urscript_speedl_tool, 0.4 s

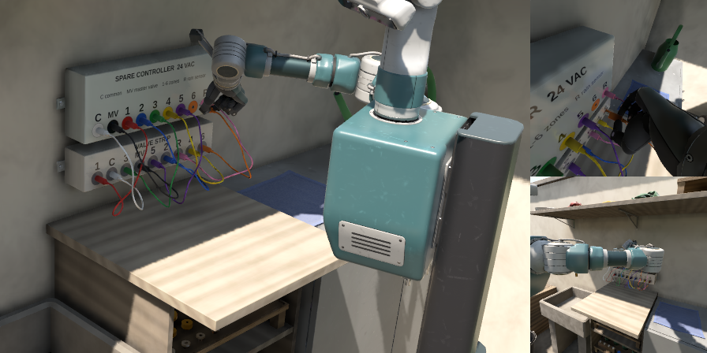R -72 641 1905, -43 88 20, 53 7 84, 0, tips 18 36 105, 18 58 107, 6 45 63, -10 43 56, -22 42 50. Base. Camera 864, 3 38 92, 100 -9 0

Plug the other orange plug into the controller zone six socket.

speedl(in_tool([0.030, 0.021, 0.042, -0.12, 0.02, 0.28]), a=5)
rq_move(255)
set_thumb([-0.001, -0.012, 0.010])
set_index([-0.005, 0.012, 0.010])
set_middle([0.000, 0.000, -0.003])
set_ring([0.000, 0.000, 0.000])
set_little([0.000, 0.000, 0.000])
set_base([0.000, 0.000, 0.000])
